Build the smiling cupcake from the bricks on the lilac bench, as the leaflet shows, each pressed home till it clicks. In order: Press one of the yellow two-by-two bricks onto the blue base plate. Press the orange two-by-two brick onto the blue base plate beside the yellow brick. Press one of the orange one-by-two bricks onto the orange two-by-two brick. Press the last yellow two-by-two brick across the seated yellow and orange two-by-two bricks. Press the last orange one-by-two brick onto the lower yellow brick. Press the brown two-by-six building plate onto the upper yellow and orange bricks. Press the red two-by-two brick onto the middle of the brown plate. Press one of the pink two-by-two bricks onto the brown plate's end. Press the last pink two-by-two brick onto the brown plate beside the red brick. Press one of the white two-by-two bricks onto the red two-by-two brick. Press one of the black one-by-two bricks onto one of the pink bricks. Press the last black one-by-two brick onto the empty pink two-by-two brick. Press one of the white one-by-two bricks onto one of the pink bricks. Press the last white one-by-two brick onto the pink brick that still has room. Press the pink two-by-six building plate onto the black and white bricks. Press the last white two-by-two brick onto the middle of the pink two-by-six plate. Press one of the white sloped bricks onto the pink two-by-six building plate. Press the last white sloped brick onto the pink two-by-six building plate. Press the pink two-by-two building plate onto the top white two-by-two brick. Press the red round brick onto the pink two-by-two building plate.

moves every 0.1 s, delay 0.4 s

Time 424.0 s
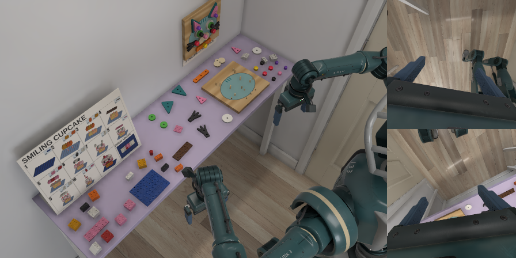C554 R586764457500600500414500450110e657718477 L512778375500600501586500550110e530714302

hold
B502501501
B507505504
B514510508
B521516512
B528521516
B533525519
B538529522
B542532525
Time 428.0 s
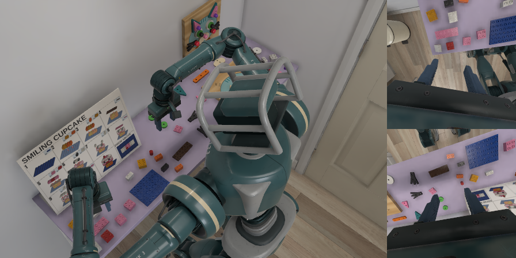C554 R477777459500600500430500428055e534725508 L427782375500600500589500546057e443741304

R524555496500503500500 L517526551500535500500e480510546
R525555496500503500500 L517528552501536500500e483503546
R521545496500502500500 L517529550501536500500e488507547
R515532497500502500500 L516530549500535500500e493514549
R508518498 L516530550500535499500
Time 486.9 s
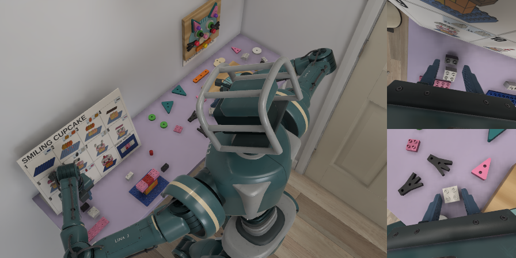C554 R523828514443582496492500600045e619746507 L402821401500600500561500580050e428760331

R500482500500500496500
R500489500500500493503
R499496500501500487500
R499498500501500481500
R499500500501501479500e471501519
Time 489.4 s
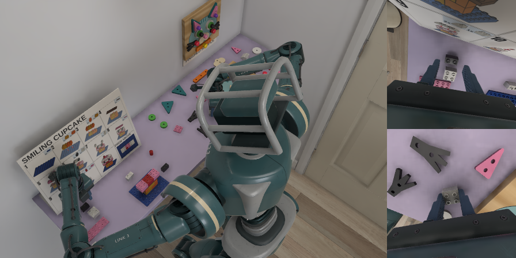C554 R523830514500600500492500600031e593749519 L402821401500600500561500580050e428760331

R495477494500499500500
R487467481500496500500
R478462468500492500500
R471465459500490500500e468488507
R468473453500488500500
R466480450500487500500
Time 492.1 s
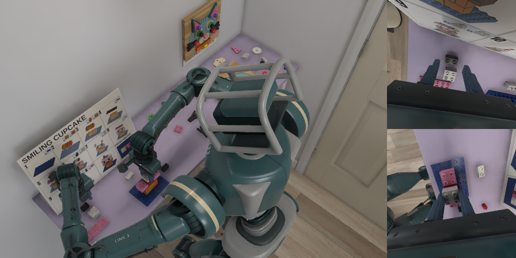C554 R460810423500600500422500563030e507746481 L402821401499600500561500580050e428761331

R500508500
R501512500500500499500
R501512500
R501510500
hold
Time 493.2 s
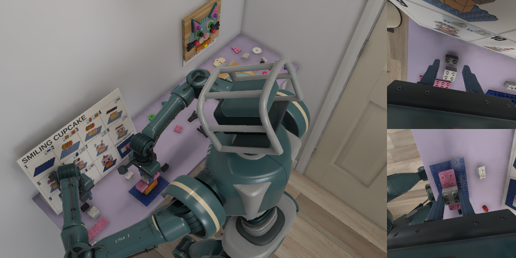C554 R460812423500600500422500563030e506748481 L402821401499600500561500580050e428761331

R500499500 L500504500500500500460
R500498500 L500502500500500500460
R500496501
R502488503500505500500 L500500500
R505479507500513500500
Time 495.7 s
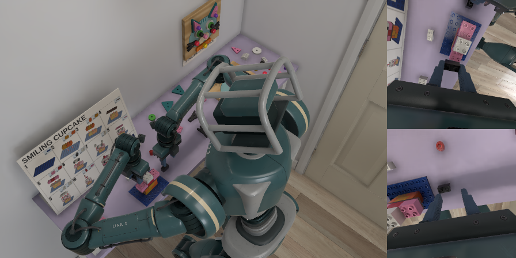C554 R478820447500600500563500578042e525752503 L452803417500600500582500443030e424760348

L500506500
L501512500
L501514501
L502513502
L501509501
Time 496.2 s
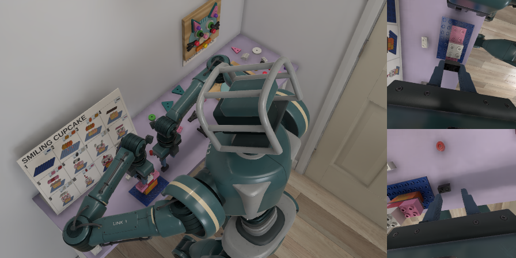C554 R478820447500600500563500578042e525752503 L455804418500600500577500437030e424762350

L500506500
L500507500
L500509500
L500507500
L500507499499500499500
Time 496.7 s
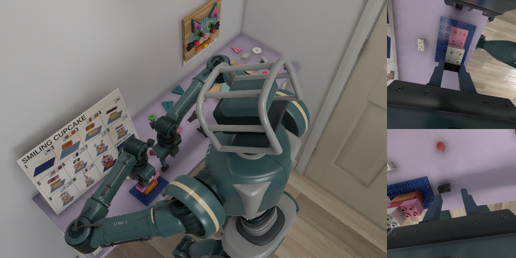C554 R478820447500600500563500578042e525752503 L455810418500600500578500437030e425764350

hold
hold
L500504500
L500501500499500499520
hold
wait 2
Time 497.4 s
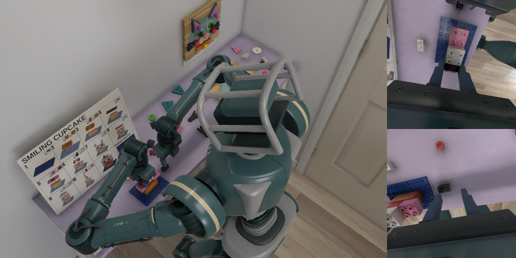C554 R478820447500600500563500578042e525752503 L455811418500600500578500437030e425765350

hold
hold
L500499500
L500498500
L500496500
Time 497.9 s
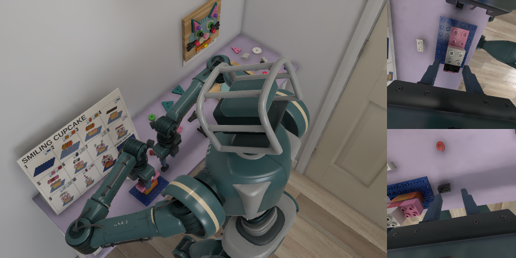C554 R478820447500600500563500578042e525752503 L455812418501600499578499437050e425765350

R497502496 L498488499500498501500e497491500
R494504493 L495481498500494501500
R492505491 L484478496500481500500
R493505492 L473480494500468500500
R496503495 L468490492500461500500
L467501491500459500500
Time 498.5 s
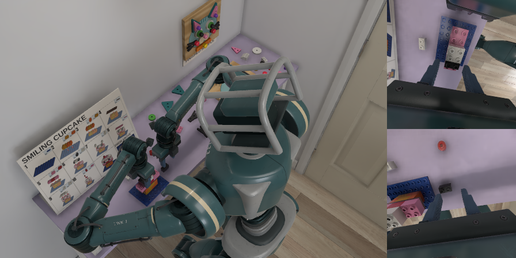C554 R477821446500600500563500578042e525752503 L455808418500600500579500439050e424763350

L468510491500459500500
L468516491500459501500
L468519492500458501500
L468521492500459500500
L468523492500460501500
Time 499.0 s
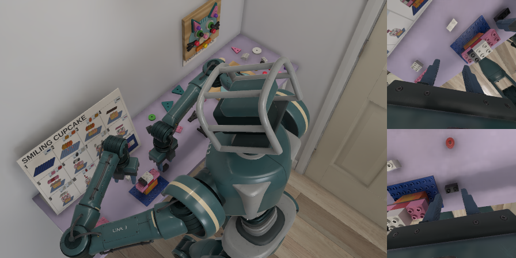C554 R475822443500600500563500578042e522753500 L440802414501600500600499497050e424759342

L469524492500462501500e503502492
L476521493500471501500
L485515496500482500500
L493509498500492500500
hold
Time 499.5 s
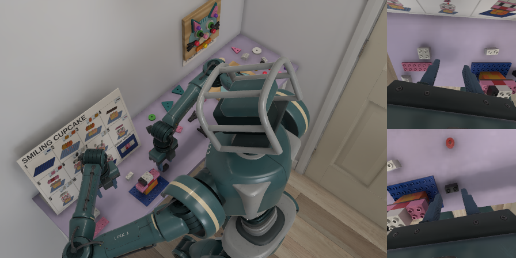C554 R475822443500600500563500578042e522753500 L423814410500600500574500567050e427761335

hold
hold
hold
R500510500500499500500
R501519501
R501519501
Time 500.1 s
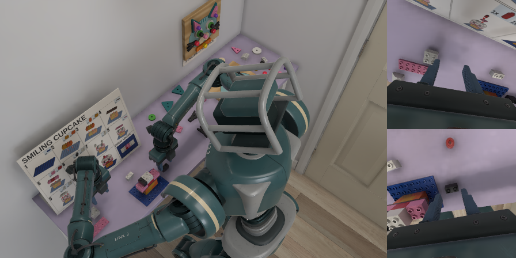C554 R475822443500600500563500578042e522753500 L417819408500600500556500583050e428762333

R501513501500500500460
R500507500500499500460
R500503500500499500461
R500500500500500500500
R500499500
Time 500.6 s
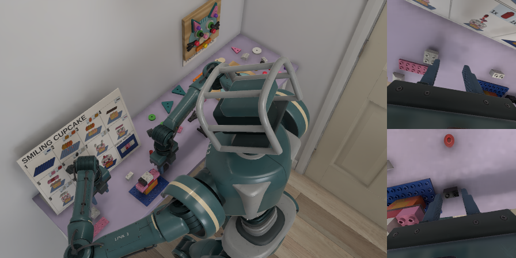C554 R475829443500600500562500578042e522756499 L417819408500600500557500583050e428762333

R500491500
R499479499500497500500
R497463496500490500500
R495452493500481500500
R494454490500471500500
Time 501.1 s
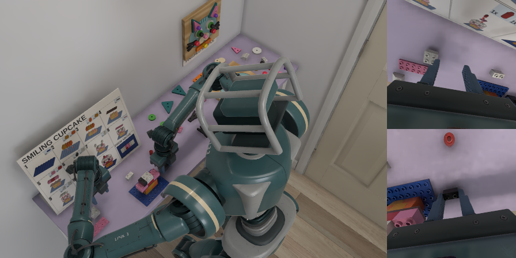C554 R475829443500600500562500579030e522757499 L417819408500600500557500582050e428762333

R492462488500463500500
R490473487500459500500
R490482487501458500500
R490489487501457500500
R490494487500457500500
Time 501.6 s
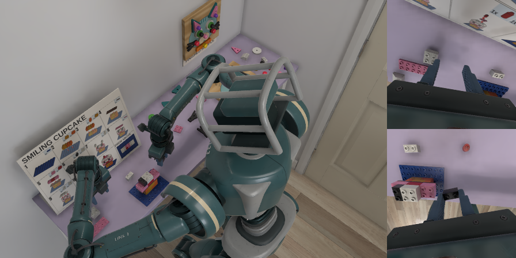C554 R473809440500600500531500595030e520747499 L417819408500600500557500582050e428762333

R490500487500457500500
R491505487500459500500
R493509490500469500500
R495510493500480501500
R498507497500490501500
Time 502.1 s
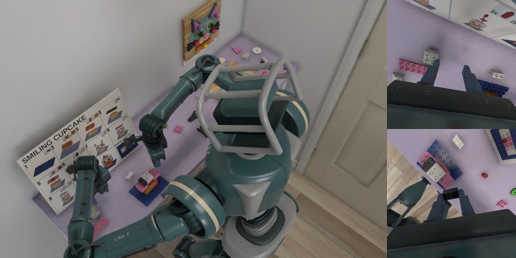C554 R467801433500600500455500589030e514742492 L417819408500600500557500582050e428762333

hold
R500500500
R500500500500500500500
R500501500
R500506499
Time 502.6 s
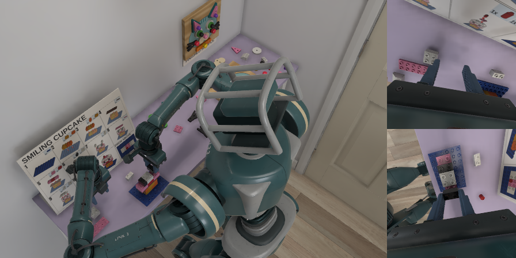C554 R465805429500600500422500563030e511744488 L417819408500600500557500582050e428762333

R499512499
R499514499
R499513498
R499509499
R499506500
R500507500
R500509500500500499500
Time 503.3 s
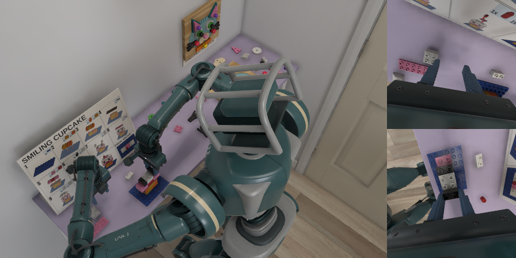C554 R464809429500600500422500563030e510746487 L417819408500600500557500582050e428762333

R500508500
hold
hold
R500504500
R500501500500500500517
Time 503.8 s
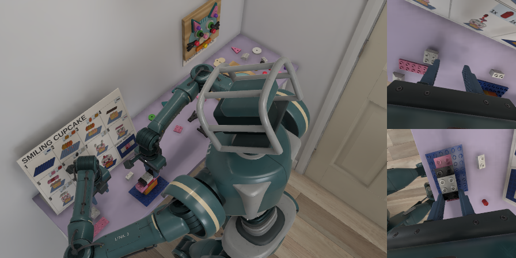C554 R464812428500600500422500563030e510748487 L417819408500600500557500582050e428762333

hold
hold
R501499500
hold
hold
hold
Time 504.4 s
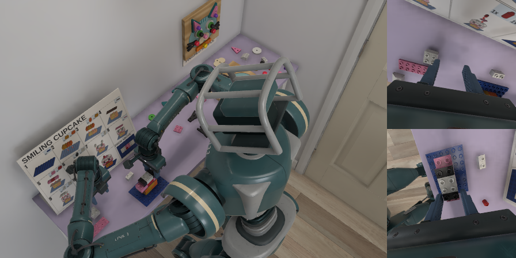C554 R464813428501600500422501563043e510748487 L417819408500600500557500582050e428762333

R500499501
R501497502500501500500
R506494508500504501500
R513491517499509501500 L501500501
R523491532499517501500 L507500508
R531492544498525502492 L515501517
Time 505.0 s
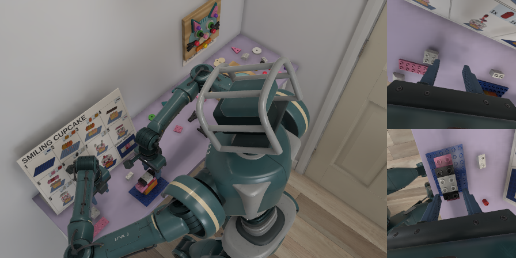C554 R464812429500600500422500563047e510748487 L417819408500600500557500582050e428762333

R535493549498528502500 L525502528
R536495549498529502500 L534502538
R535496549499529503500 L538503542
R535497550499529503500 L537504541
R535497550500530503500e563495524 L529503532e501508535
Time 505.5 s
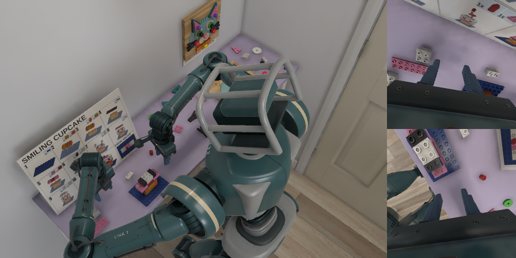C554 R475808444497600498444500583039e521745500 L421820413500600500556500583050e427763336

R536498550500530502500e563495517 L519502521
R536498550500530502500e565498511 L509501510
R536499550500530503500e567500505
R536499551501530503500e564498499 L500500500
R536499551502530503500e559498493 L500500500
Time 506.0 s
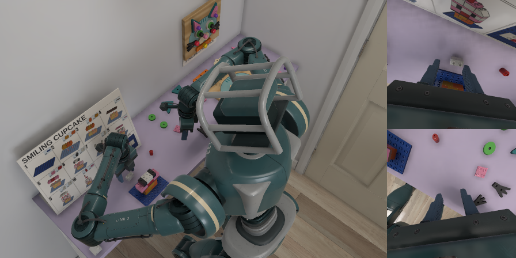C554 R494805471490599500496500600039e553744518 L439821432500600500557500582050e426770357

R535499551502530502500e555498490
R536500551502530502500
R537501551503531502500
R537501550503531502500
R537501550503530502500
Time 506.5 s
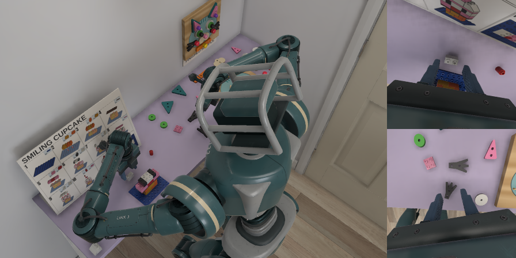C554 R514805498486599508550501586039e588743520 L440821434500600500556500583050e426771360

R537501551503530501500
R538502551503530501500
R538503550504530501500
R538503550504530500500
R538503549504530499500
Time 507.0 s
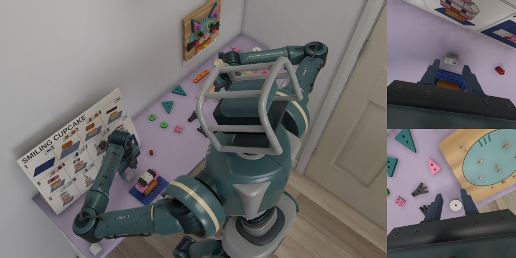C554 R533805525490598519589501545039e612743512 L440821434500600500557500583050e426771360

R538504549504530499500
R538506549504530500500
R538507549503529499500
R538508549503529499500
R538510548503529498500e484501511
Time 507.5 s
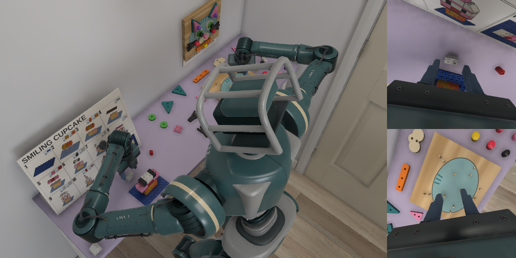C554 R554807552503596528600500490039e620743507 L440821434500600500557500583050e426771360

R537512547503528498500e477502515
R535515545503526498500e471505516
R533519542502524498500e464508518
R525521531502518498500
R514519520502510498500
